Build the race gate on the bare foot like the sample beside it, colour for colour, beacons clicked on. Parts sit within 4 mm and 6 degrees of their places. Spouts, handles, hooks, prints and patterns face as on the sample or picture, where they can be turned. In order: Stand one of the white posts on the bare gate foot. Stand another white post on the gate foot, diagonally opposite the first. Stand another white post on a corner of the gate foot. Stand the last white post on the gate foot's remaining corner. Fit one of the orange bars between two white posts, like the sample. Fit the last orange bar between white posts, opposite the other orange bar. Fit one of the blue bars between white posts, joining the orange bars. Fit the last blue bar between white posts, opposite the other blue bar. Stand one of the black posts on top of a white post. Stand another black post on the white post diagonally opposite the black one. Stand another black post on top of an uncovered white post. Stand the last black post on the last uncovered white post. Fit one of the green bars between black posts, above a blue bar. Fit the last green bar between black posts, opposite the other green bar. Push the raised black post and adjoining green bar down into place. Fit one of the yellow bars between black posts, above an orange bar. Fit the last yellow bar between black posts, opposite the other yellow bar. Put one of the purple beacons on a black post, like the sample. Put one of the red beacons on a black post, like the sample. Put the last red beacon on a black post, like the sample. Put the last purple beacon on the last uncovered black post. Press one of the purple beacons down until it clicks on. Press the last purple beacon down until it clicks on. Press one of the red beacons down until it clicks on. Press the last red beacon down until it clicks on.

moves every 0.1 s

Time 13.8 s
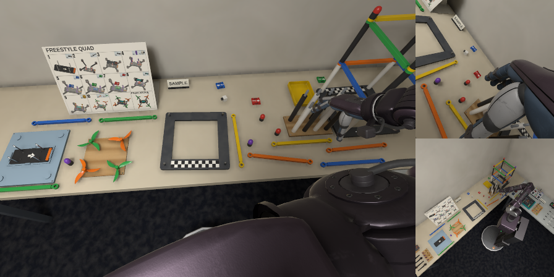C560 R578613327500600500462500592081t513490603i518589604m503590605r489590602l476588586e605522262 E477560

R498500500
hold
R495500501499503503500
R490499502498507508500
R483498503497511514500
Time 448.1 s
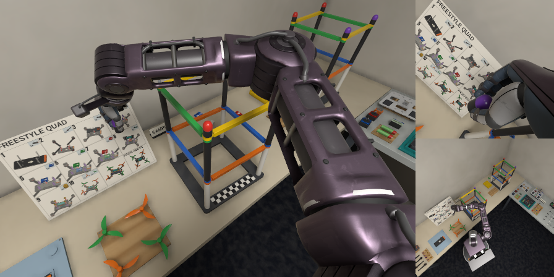C547 R444583346500600500431500573014t513523604i520550605m505552605r491536547l482535543e528538326 E477547

R523475547501510500500t502514496i498494498
R524477548500512500500t502516495i498493497m500492496
R524480549500515500500t502517495i498492497
R525483548500516500500t501515495i499493497
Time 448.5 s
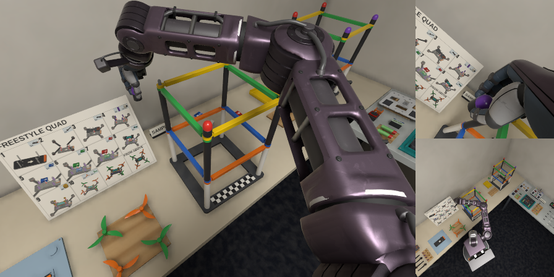C547 R453574365500600500443500583014t513524604i520550605m505551604r491536547l482535543e532536326 E477547

R524484546501516499500t502517495i499492497
R521486540501514499500
R515489530501511500500e493494498
R509493518501507500500t501517495
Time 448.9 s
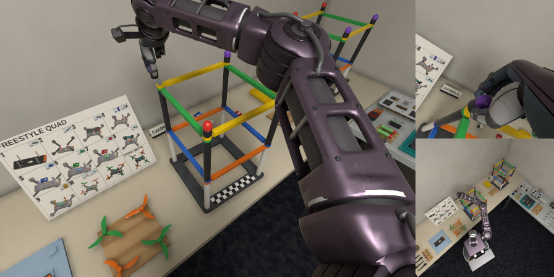C547 R462569382500600499460501592014t513524604i520549605m505551604r491536547l482535543e529534325 E477547

R504496507t501514496i498494498m500493497
Rt501511497i499495499m500494498
R499499498
Ri499495498
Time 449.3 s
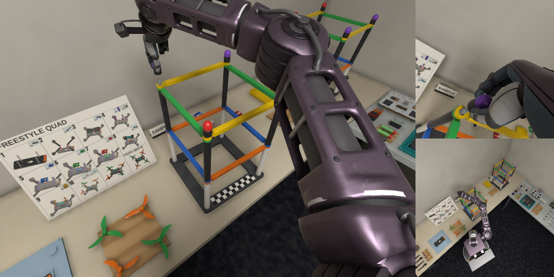C547 R464568384500600500463500593014t513524604i520550605m505551605r491536547l482535543e529534325 E477547

hold
hold
hold
R498499498
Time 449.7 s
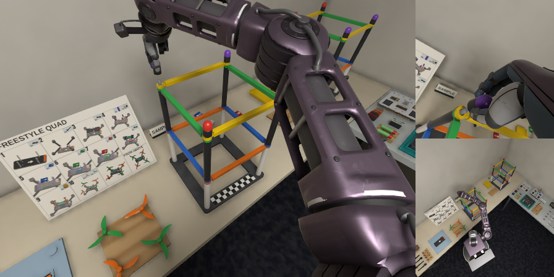C547 R463568384500600500463500593014t513524604i520550605m505552605r491536547l482535543e529533325 E477547

hold
hold
hold
R499504497501500498500
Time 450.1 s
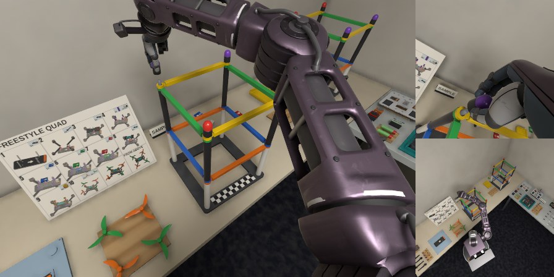C547 R463568384500600500463500593014t513524604i520550605m505552605r491536547l482535543e528533325 E477547

R499509497503500497500
R499511497503500496500
R500509498503500497500
R499506498
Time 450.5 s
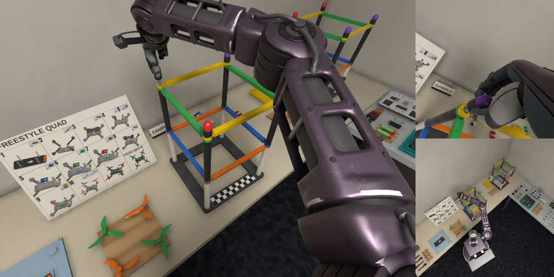C547 R463572383505600504462498593014t513524604i520550605m505552605r491536547l482535543e528535325 E477547

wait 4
R500498498
R500499498
hold
R500501498
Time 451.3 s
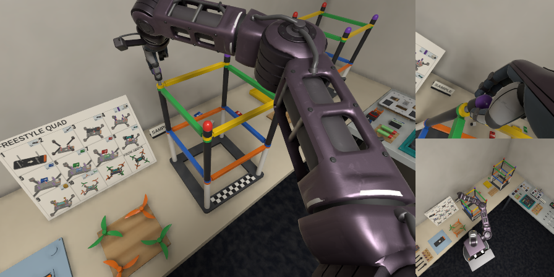C547 R463573383505600504463498593014t513524604i520550605m505552605r491536547l482535543e529535326 E477547

hold
R499501499
R499501499
R499502498
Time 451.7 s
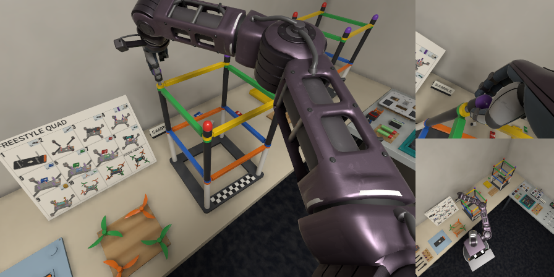C547 R463573383505600504463498593014t513524604i520550605m505552605r491536547l482535543e529535326 E477547

Rt500511497m499493497
R500501498
hold
hold
